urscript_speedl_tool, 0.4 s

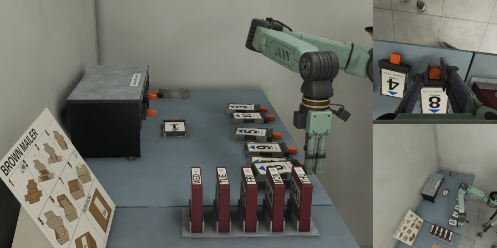R 304 491 1147, 1 100 1, 13 1 -99, 23. Base. Camera 549, 0 32 95, 100 0 0

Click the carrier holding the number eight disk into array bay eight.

speedl(in_tool([0.000, 0.000, 0.000, 0.00, 0.00, 0.00]), a=5)
rq_move(230)
set_base([0.037, -0.137, 0.000])
